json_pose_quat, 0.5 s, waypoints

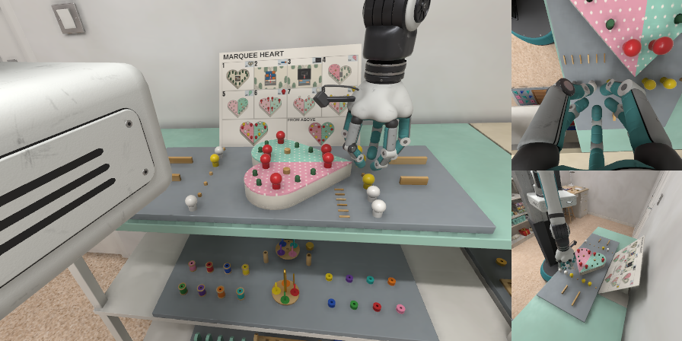R 558 -202 911, 1 0 -100, 79 -62 0, 27, tips 0 -22 146, 21 -7 146, 13 17 146, -13 18 146, -20 -7 146. Base. Camera 58 -228 1179, 75 42 -52, 45 -89 -8
{"arm": {"position": [0.558, -0.202, 0.911], "rotation": [0.000, -0.899, -0.437, -0.004], "gripper": 0.027, "thumb": [0.000, -0.022, 0.146], "index": [0.021, -0.007, 0.146], "middle": [0.013, 0.017, 0.146], "ring": [-0.013, 0.018, 0.146], "little": [-0.020, -0.007, 0.146]}, "base": [0.000, 0.000, 0.000]}

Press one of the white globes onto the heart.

{"arm": {"position": [0.552, -0.219, 0.875], "rotation": [-0.001, -0.898, -0.440, -0.002], "gripper": 0.028, "ring": [-0.012, 0.018, 0.146], "little": [-0.021, -0.007, 0.146]}}
